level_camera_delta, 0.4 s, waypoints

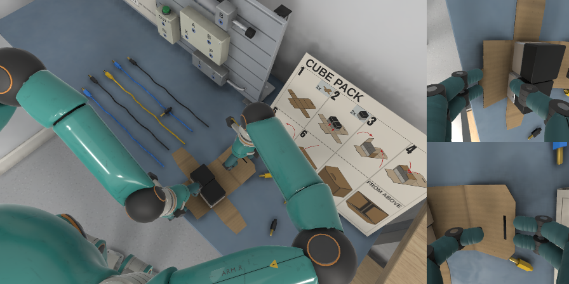R 116 771 297, -2 100 -2, 77 3 63, 33, tips 0 -25 129, 12 25 131, -12 25 131. L -31 752 175, 29 92 25, 72 -38 58, 34, tips 0 24 145, 12 -27 148, -12 -27 148. Camera 798, 4 91 41, 100 -5 0

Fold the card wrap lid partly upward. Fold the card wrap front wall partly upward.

R486476489487500515493t500499500i500494498m500494498 L511478510507499491492t500500500i500508498m500508498
